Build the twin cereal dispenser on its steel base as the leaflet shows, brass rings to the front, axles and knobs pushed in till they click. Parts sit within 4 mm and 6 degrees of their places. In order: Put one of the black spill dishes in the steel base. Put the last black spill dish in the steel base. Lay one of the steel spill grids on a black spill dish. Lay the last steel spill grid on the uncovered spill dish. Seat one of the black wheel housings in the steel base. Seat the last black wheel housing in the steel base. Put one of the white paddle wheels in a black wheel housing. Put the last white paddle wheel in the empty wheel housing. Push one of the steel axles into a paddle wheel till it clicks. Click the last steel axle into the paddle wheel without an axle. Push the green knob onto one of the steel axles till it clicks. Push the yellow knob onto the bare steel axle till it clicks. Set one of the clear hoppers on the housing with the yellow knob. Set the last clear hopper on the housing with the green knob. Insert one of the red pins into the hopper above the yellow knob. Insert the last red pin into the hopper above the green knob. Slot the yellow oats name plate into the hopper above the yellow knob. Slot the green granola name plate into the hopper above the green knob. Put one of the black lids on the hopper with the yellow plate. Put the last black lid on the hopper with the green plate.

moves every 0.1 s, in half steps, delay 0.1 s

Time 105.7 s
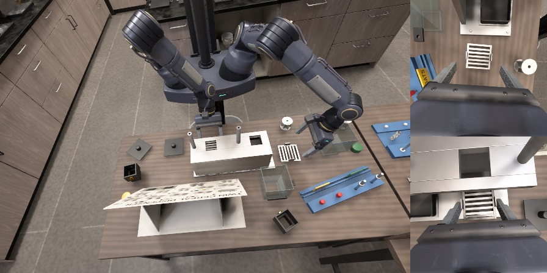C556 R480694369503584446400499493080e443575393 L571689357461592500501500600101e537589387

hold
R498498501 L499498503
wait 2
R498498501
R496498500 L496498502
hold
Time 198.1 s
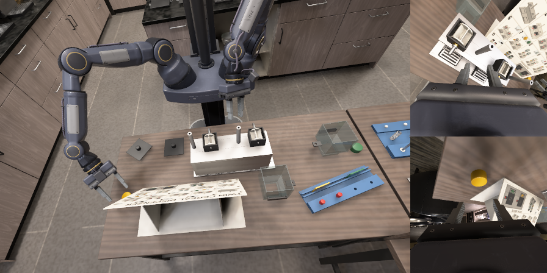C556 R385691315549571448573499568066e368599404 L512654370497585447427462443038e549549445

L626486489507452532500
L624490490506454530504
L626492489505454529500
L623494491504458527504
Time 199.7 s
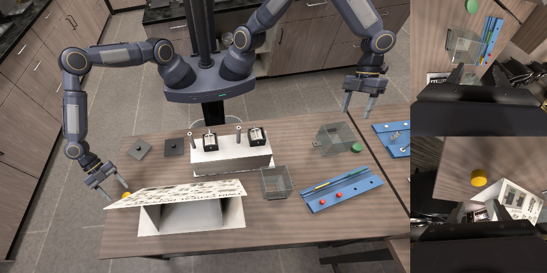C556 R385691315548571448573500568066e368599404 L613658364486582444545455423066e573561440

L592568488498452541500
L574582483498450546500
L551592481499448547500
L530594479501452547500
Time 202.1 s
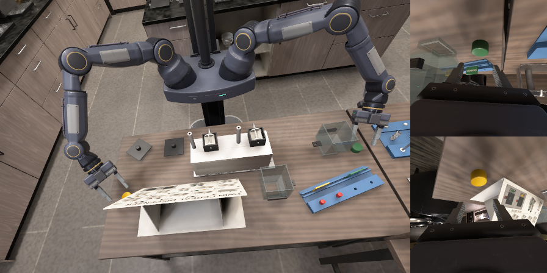C556 R386691315548571448573500568066e368599404 L633698357479571433596500471066e598599423

L499542503500500500500
L501530502
L500518500500500500460
L498508501500500500460
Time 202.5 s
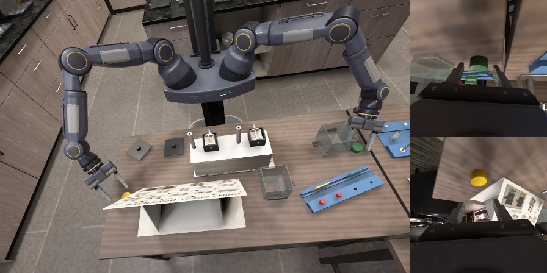C556 R386691315548571448573500568066e368599404 L633707357479571433596500471066e600606422

L499504503500500500460
hold
L501498502500500500460
L500498500500500500460
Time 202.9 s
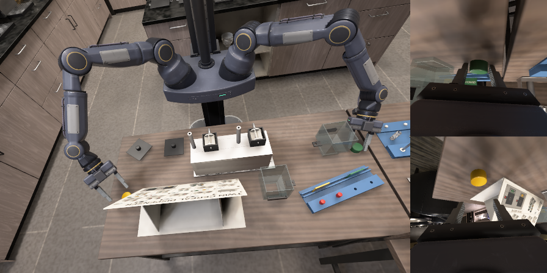C556 R386691315548571448573500568066e368599404 L633708357479571433596500471042e601608422

L498498501500500500490
L498498501498500501490
L499498503498500501490
hold
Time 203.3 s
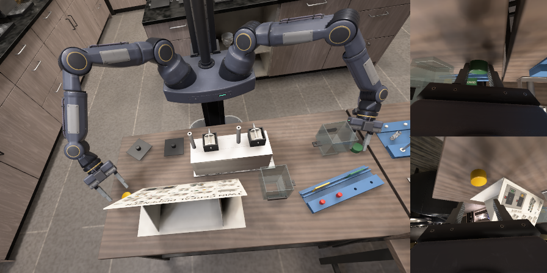C556 R386691315548571448573500568066e368599404 L633708357479571433596501471041e601608422

L499498503
hold
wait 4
L496472511502504495500
L493450526506508490500
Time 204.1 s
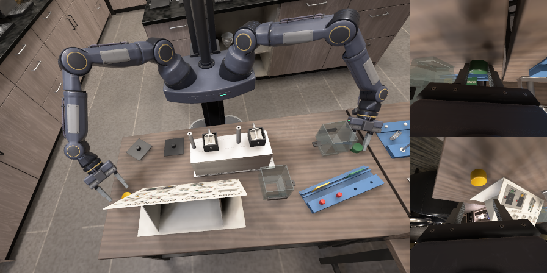C556 R386691315548571448573500568066e368599404 L633708357479571432596501471041e601608422

L485442561514520480500
L472452592523532471500
L457456604525544465500
L440456594524550463500e444406514
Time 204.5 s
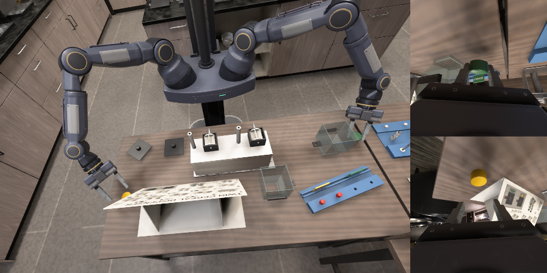C556 R386691315548571448573500568066e368599404 L629697371482581445588489455041e594587427

L419454576520554468500e436408514
L402448555516558470500
L392446535512558474500
L385444521508558476500
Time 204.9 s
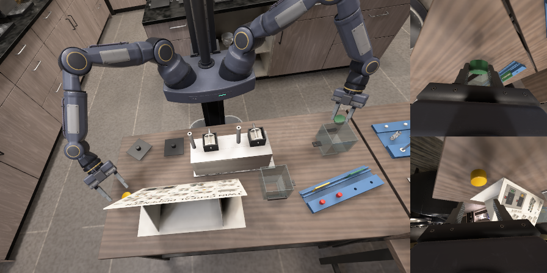C556 R386691315548571448573500568066e368599404 L615689384484590461565480427041e584573430

L380444510504556480500
L379446504502556481500
L377452500499556480500
L375456499497554481500
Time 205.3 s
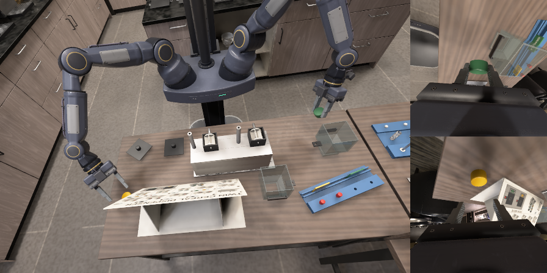C556 R385691315548571448573500568066e368599404 L591678386485594470528475407041e570559438

L377460500494552483500
L377462500493554481500
L376466501492554479500
L373470500491554478500
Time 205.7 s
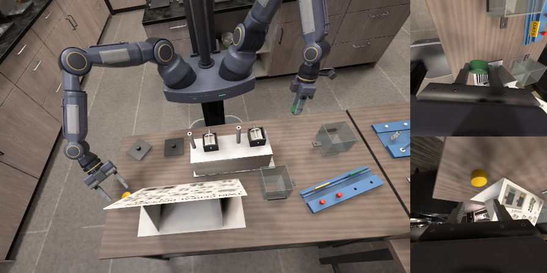C556 R385691315548571448573500568066e368599404 L566670386487595472487471405041e560552449

L375474499489554478500
L375476499489554478500
L375480499488554477500
L373484500486552476500
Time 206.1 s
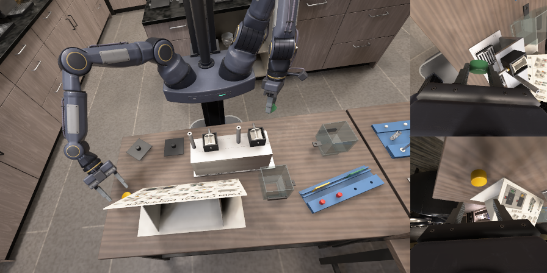C556 R385691315548571448573500568066e368599404 L539664386492595470448470420041e556550454

L374490498482552473500
L377494494480550472500e427490451
L379504490477548471500
L377512485473548469500
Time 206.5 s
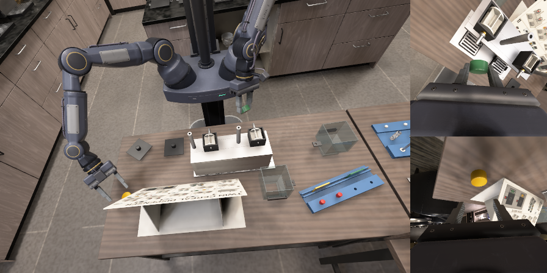C556 R385691315548571448573500568066e368599404 L510662384499591459414478453041e541548444

L386522482469542469500
L395528481465538470500
L412528483467530474500
L435526485472522480500
